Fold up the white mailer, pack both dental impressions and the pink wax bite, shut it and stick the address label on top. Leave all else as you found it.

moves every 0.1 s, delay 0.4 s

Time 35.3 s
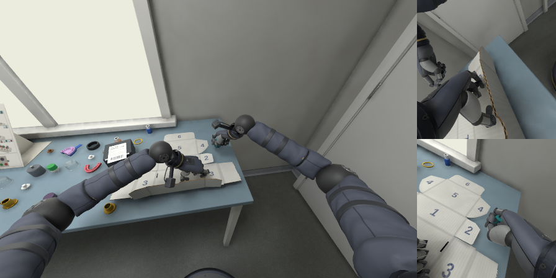C540 R511619373473595481475512596000t530583587i523597617m505541564r490537559l479538555e593586310 L485630339494599509404497473030t516484608i516422608m506456574r490460566l479461560e400594285

R509506501509488489500i501511495 L452490498494483496500t500502500i500498500e471484471
R509506502508488489500i500509496 L456492498495482496500t499501500
R508505502508488489500i500506497 L461494497496482496500
R507504502508488488500i500505498 L469497497497483496500
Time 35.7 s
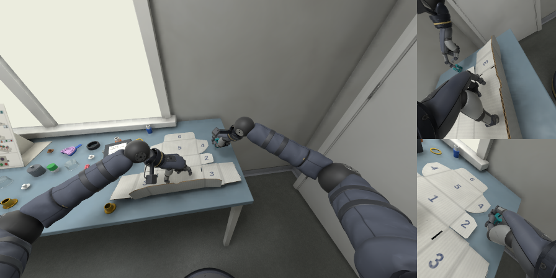C540 R515622373490599489462507592000t530583587i524613613m505541564r490537559l479538555e594585310 L467625337499600502412500452058t514503624i515404625m506456574r490460566l479461560e388591274

R507504502509488488500 L476499498497483496500
R508504503509488489500i500503499 L480502497498482496500
R508503503508488489500i500503499e505493500 L482503497498482496500
R506502503508488488500i500503499 L483503496498482496500
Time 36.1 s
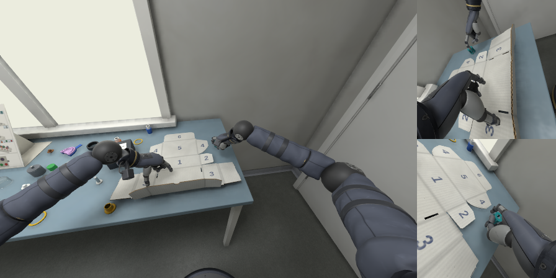C540 R519625374507600501447503585000t530583587i525625607m505541564r490537559l479538555e596584309 L448622336506600496427501431061t515505625i515402625m506456574r490460566l479461560e377585262

R505502503508488488500i501503499 L483503497498482496500
R505502504508488489500i501503498 L482503497498482496500
R505500504509488489500i500503498 L482503496499483495500
R504500504509488489500i500503498 L482503496499483496500
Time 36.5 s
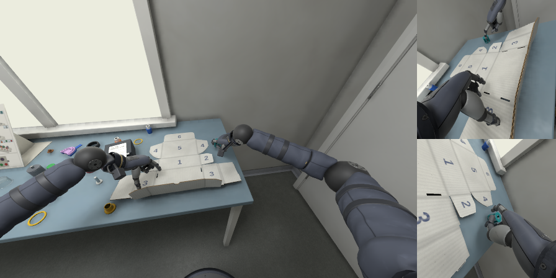C540 R522626376522596516433503574000t530583587i525630606m505541564r490537559l479538555e597582309 L439622334513599495448502415061t515505625i515402625m506456574r490460566l479461560e372583253

R503500503508489489500 L483503496498482496500
R502500502504493493500i500502499 L483503496498482496500
Ri500502499 L482504497498482496500
Ri500502499 L483507497499482496500
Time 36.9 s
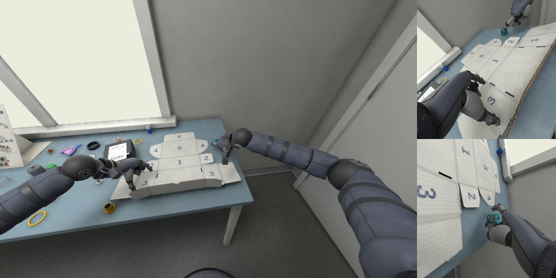C540 R525627378534588533422507562000t530583587i526634604m505541564r490537559l479538555e598580309 L432623333521598497472503404061t515505625i515402625m506456574r490460566l479461560e369580245

Ri500502499 L485513496499483496500
Ri500502498 L489521497499487498500
Ri500503498 L494527499499492499500
L498527499
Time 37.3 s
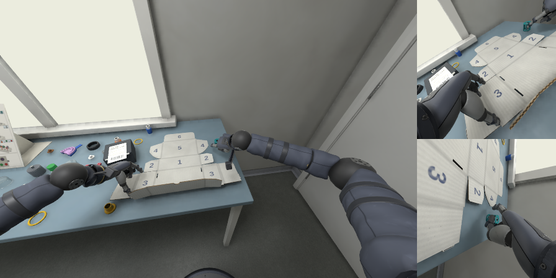C540 R526626380539582543416511554000t530583587i526637602m505541564r490537559l479538555e598579309 L425625331527596501498501400061t515505625i515402625m506456574r490460566l479461560e367576239

L499523499t500499500
Ri501502498 L500525497499500501500t500495501i500503501
Lt499490502i500508501m500500497r500500497l500500498
Lt499488502i500509501l501500497
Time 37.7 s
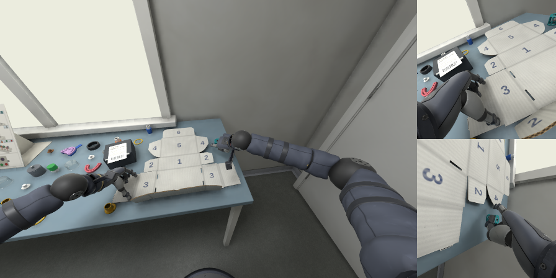C540 R526626380538582543416511554000t530583587i526640600m505541564r490537559l479538555e598579310 L420633331531595505517500402062t515506625i515402625m506456574r490460566l479461560e367577236

Ri500501499 Lt498487502i499510501m500500497r500500497
Li499509501m500500497r500500497l501499497
Lt498488502i499507501m500500497r500500497
R498501504 Lt498490502i499505501m500500497r500500497l500500498
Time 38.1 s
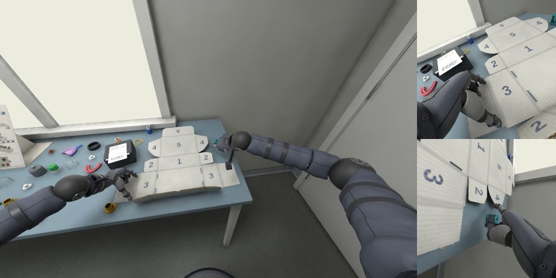C540 R526626380538582543416510554000t530583587i527643597m505541564r490537559l479538555e598580311 L419633332531595507518501402065t517509624i516403626m506456573r490460565l479461559e366578237

R498502505 Lt498492502i499504501m500500497r500499498l500500498
R498502505 Lt498493502i499503501m500500499
Lt498493501m500500501r500499500l500500501
Lt498490502i499506501l500500501
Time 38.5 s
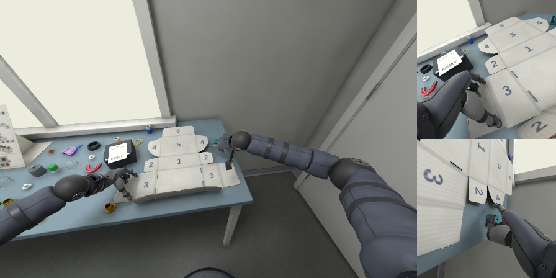C540 R526626380538582543416511554000t530583587i527643597m505541564r490537559l479538555e598580311 L419633332531595507518501402065t517509624i517403625m506456569r490460561l479460555e366578237

Lt498485502i499510501m500500499r500499500l500499500
R498503503 Lt498483502i499513501m500500497r499499498l500499498
R497509503 Li499512501
R495517503 Lt498485503i499511502m500500497r500499497l500499498
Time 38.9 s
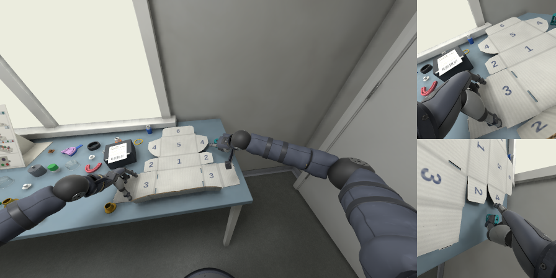C540 R526626381538582543416511554000t530583587i527643597m505541564r490537559l479538555e597580311 L419633332531595507518501402065t517509624i516403626m506456568r490459560l479460554e366578237

R495521503 Lt498487502i499508501m500499498l500499498
R494520505 Lt498490502i499506501
R488513508501498501500 Lt498488502i499507501m500500501r500500501l501500500
R482506512501496502500 Lt498489502m500500501r500500501
R481502514501495504500 Lt498490502i499506501
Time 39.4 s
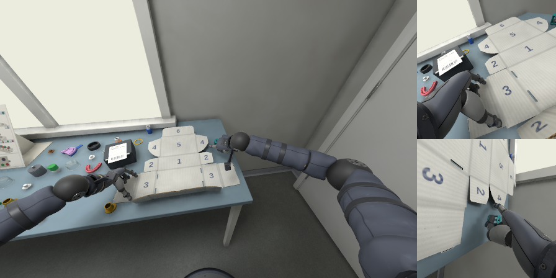C540 R525629381538582543416511554000t530583587i527643597m505541564r490537559l479538555e596581311 L419633332531595507518501402065t517509624i516403626m506456565r490458558l478459553e366578237

R484501514501494506500 Lt498491502i499505501m500500501l500501501
R489500512500492510500 Lr500501501
R491499510499490514500i501503496 Lm500500502l500501502
R494499510497489515500i501504495 Lt497490502i500506501
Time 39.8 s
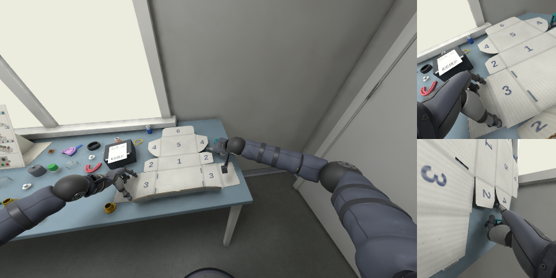C540 R520634383536582545415509552000t530583587i527643597m505541564r490537559l479538555e593584312 L419633332531595506517501402065t517509624i516403626m506456565r490457557l479458552e366578237

R495500509496489515500e509490499 Lt497488502i500508501m500500499l501500500
R493501508494489514500i501501499 Lt497487502i500509501r499499499l500499498
R492502508492489513500i500499501 Lm500500497r499499498
R490503507491489513500i499497504 Lt497488502i500508501
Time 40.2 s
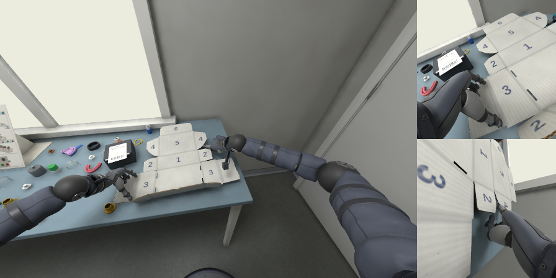C540 R515634387519586548409496542000t530583587i527643597m505541564r490537559l479538555e593584311 L418633332530595507518501402065t518509624i516403626m506456566r490458558l478459553e366578237

R489503506491489513500i498497505 Lt497489502i499507501m500500499
R488504504491488513500i498497504 Lt497491502i499505501m500500501r500500501l501500501
R487503503490487512500 Lt497492501i499504501m500500503r500501502l501501502
R486502501489487510500i500501498 Lt497493501i500503501m500501504r500501503
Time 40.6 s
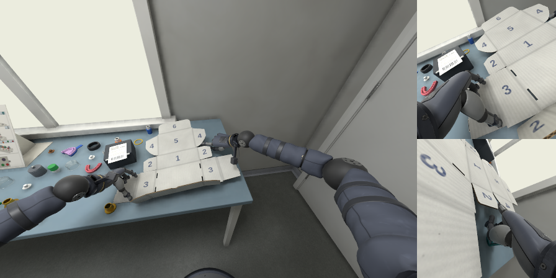C540 R512634390493591542406480528000t530583587i528645595m505541564r490537559l479538555e594581312 L418633332530595507518501402065t518509624i516403625m506456565r490458558l478459552e366578237

R486500499489487509500i502504494 Lm500501504r500501503l500501502
R486499497489487508500 Ll500501502
R487496496490487506500i503506492 Lt497494501i500502500m500500502r500500502
R490489492493485500500i503504495 Li499502500m500500502l501500502
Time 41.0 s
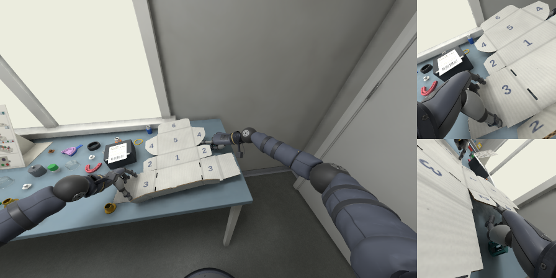C540 R507634390471592526407466516000t530583587i525640601m505541564r490537559l479538555e587588313 L418633332530595507518501402065t518509624i516403625m506456565r490458558l478459553e366578237

R493482489497484495500i502500500 Lr500500502
R496480487499483492500i500497505 Li499501500
R496482485500483491500i499497505 Lm500500501l500500501
R494485483501484490500i498497505 Lt497495501m500500502r500501501
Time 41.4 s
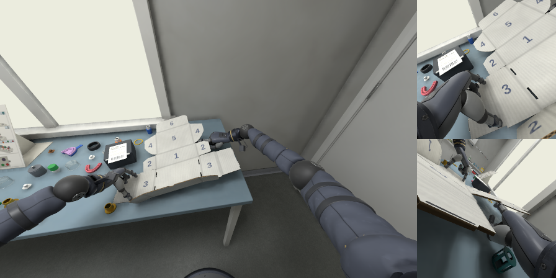C540 R501633387457590505410457504000t530583587i527644595m505541564r490537559l479538555e573588317 L418633332530595507518501402065t518509624i516403626m506457569r490459561l478460555e366578237

R492488481502485489500i498497504 Ll500500501
R491492477503488487500i498501498 Lr500501501
R490497472504491485500i500504495e515489500 Li499500500m500500501r500500501
R488503471504497485500i502504495e517489500 Ll501501501
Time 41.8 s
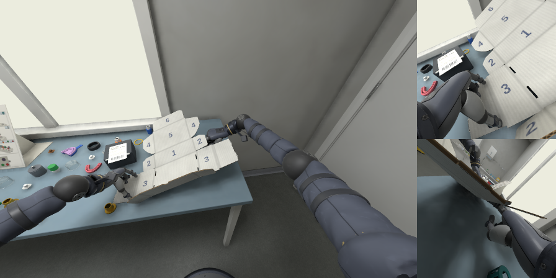C540 R500625380465594494408465483000t530583587i527643597m505541564r490537559l479538555e568581321 L419633332530595507518501402065t518509623i516402625m506457570r490459563l479460557e366578237

R488507474504501486500i502504495
R491506486503502491500i502504495
R495503496
hold
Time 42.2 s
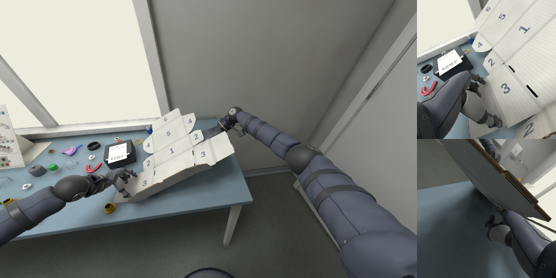C540 R497620368488599496408487464000t530583587i525642599m505541564r490537559l479538555e573575322 L419633332531595507518501402065t518509623i516402625m506457572r490460564l478460558e366578237

Lr500500501
R495503501499501499500 Li498500500
R481507493500503497500
R465512484501505495500
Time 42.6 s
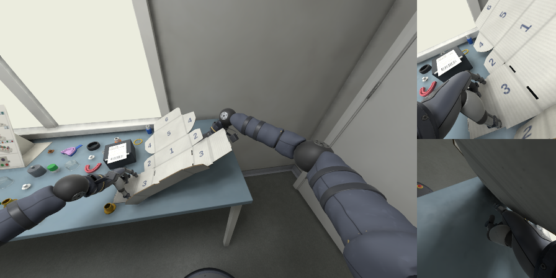C540 R495622362498600500406498466000t530583587i527646594m505541564r490537559l479538555e575573321 L419633332531595506517501401065t517510623i517402625m506457573r490460565l479461559e366578237

R455515479501507495500
R448519475501506495500
R453519481501505496500
R469517489501504497500e482503501
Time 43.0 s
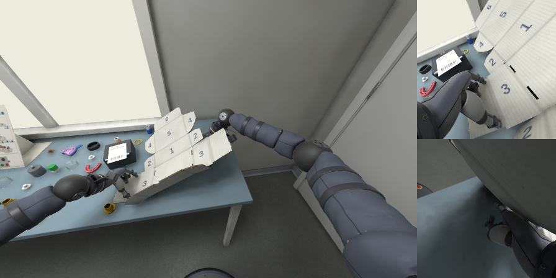C540 R491623360500600500405500469000t530583587i527646594m505541564r490537559l479538555e572573322 L419633332531595506517501401066t515510623i518402625m506457573r490460565l479461559e366578237

R487520493e490504500
R496520497
R498521499 Lt501490503i495504501r500500499
R499519500 L499523497i496504501
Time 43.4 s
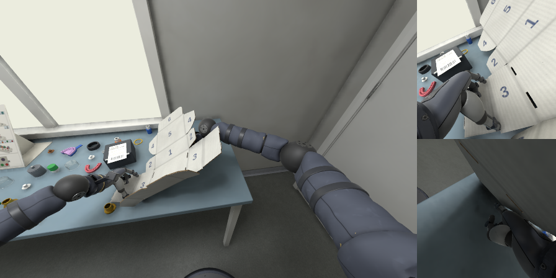C540 R476628352506600502403506477000t530583587i527646594m505541564r490537559l479538555e565575323 L420633332531595506516501401069t514513622i520400625m506457573r490460565l479461559e367578237

R500513501 Lt501489503i496505501m500500499l500499499
R501505503 Lt501485503i496509501m500500498r500500498l500499498
R508493508 Lt501480504i496513502m500500497r500500497l500500497
R517484513 Lt501477504i496516502m500500497l501500498
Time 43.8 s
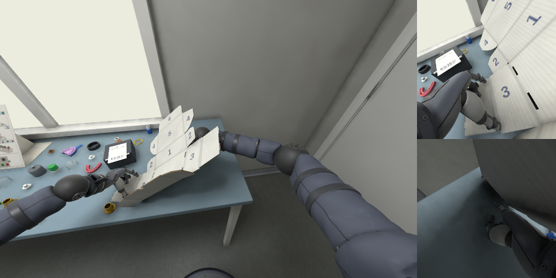C540 R473637349507600502403507478000t530583587i527646594m505541564r490537559l479538555e562579322 L419633332531595506516501401070t514513622i519400625m506457573r490460565l479461559e366578237

R522481515 Lt501478504m500500497r500500497l501499498
R523483516 Lm500500497r500500497l501499498
R523484517499500500500 Li497515502m500500497l500500498
R525487519499500501500e517491499 Lm500500497r500499497l500500498
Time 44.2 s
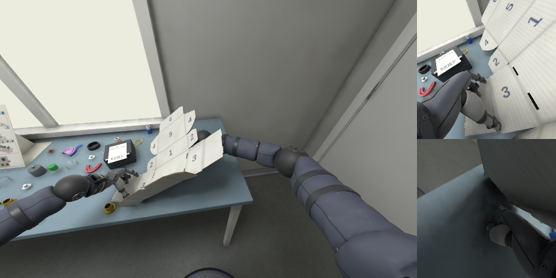C540 R476636350507600502403507478000t530583587i527646594m505541564r490537559l479538555e565578322 L419633332531595506516501401070t514513623i519400625m506457570r490460562l479461556e367578237

R527492521499500502500e517494498
R529497523499500503500e516497497 Lt501480503m500499497r500499498l500499498
R528500525498501503500e511501497
R527502526498501503500 Lr500499499
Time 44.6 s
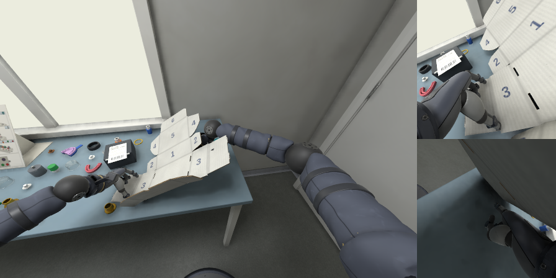C540 R486628356506600502403506478000t530583587i527646594m505541564r490537559l479538555e572575322 L419633332531595506517501401068t514512623i518402626m506457567r490460559l479460554e366578237

R524503527499502502500 Li497512501m500499499l500499499
R524504526 L500523498t501481503r499499499
R527502524500503500500 L499518499i497511501r499499499
R532498522500504500500 L499512500t501483503i497510501
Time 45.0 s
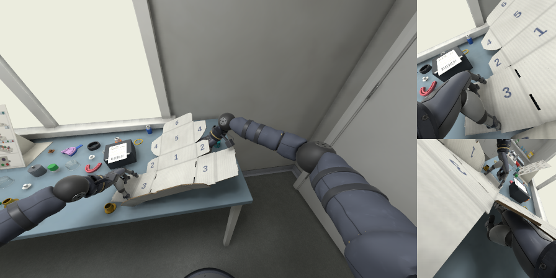C540 R497626364502600501402502479000t530583587i527646594m505541564r490537559l479538555e577574321 L419633332531595507517501401068t514512623i518402626m506456564r490459557l478459552e366578237

R540493519500505499500 L498505501500499500500t501485503i497509502
R546488516500506499500e523490494 L498498501t500488502i497507501m500500501l500500501
R549486513500506500500i499501499e525488493 L499486500t500493501i498503500m500501502r500500502l501501502
R546486511500505500500i499502496 L500475500499499501500m500501503r500501503
